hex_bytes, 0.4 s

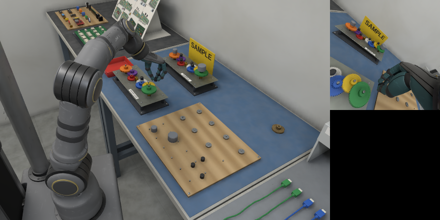R -29 543 840, 0 100 0, 97 0 26, 4, tips 13 31 104, 21 46 106, 5 50 105. Base. Camera 669, 1 64 77, 100 -1 0

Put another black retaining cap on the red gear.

C1562091A800800800FFF800800800800800800800800800800800800
